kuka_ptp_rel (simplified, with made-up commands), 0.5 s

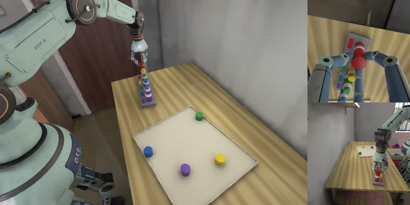R joints -44 63 50 -3 64 66, 478 478 113, -1 1 -100, 94 -35 -2, 27, tips 0 -22 146, 19 10 146, -18 10 146. Torso joints 310. Base. Camera 328 -394 551, 16 74 -66, 95 -30 -11

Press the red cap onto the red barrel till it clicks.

PTP_REL {A1 0.05, A2 0.89, A3 -0.43, A4 -0.01, A5 -0.44, A6 -0.02}
GRIP(29.7)
SET_thumb({thumb_x 0.0, thumb_y -14.7, thumb_z 4.6})
SET_index({index_x 18.6, index_y 10.6, index_z 7.7})
SET_middle({middle_x -18.2, middle_y 10.9, middle_z 8.1})
